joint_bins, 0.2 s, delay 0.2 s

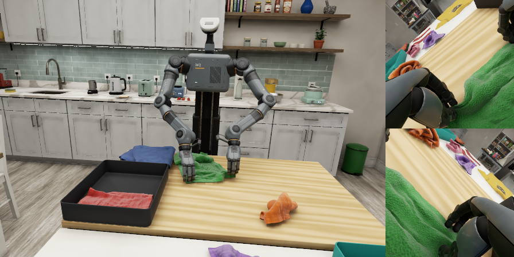R joints 29 18 -55 65 9 -38 45, 612 -59 798, 2 1 -100, 96 28 2, 34, tips 17 26 122, 26 74 124, 6 77 124, -15 76 121. L joints 28 40 -67 86 5 -50 76, 568 152 822, 0 2 -100, -100 -1 0, 1, tips 16 -40 123, 24 -57 125, 6 -58 125, -13 -51 121. Torso joints 800. Base. Camera 1736 33 1388, -96 -7 -28, -8 100 3

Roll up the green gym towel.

128 127 128 126 128 129 128 92 128 122 129 128 132 129 128 129 129 128 130 128 128 128 128 127 128 128 128 0 128 128 128 128 128 128 128 128 128 128 128 128 128 128 128 128
